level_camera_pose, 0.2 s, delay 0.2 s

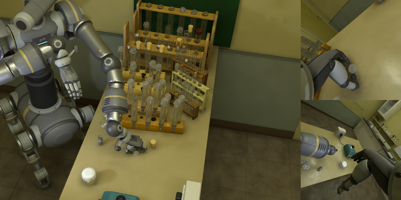R -288 1144 1224, 0 100 0, 56 0 -83, 81, tips 13 -10 103, 18 89 104, 3 90 105, -11 90 102, -24 88 86. L -25 1501 1164, 0 100 0, -99 0 -15, 23, tips 13 -15 90, 14 -64 91, 5 -36 63, -9 -34 56, -18 -33 50. Camera 1501, 2 70 71, 100 -3 0
R428786556500600500556500417081t500500500i500500500m500500500r500500500l500500500 L494875541500600500401500485023t500500500i500500500m500500500r500500500l500500500

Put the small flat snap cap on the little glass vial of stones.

L494876541500600500401500485023i499500500l501500500
